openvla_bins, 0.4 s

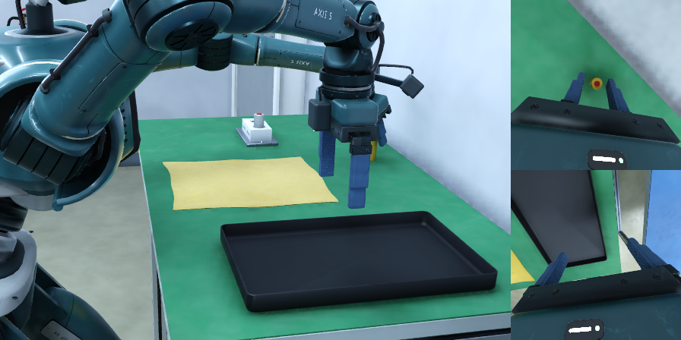R 114 16 885, -1 94 33, 22 33 -92, 110. L 275 -75 1535, 33 73 60, 69 25 -68, 40. Base. Camera 487, 2 -94 -33

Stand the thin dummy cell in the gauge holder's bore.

128 128 128 128 128 128 255 128 128 128 128 128 128 1 128 128 128
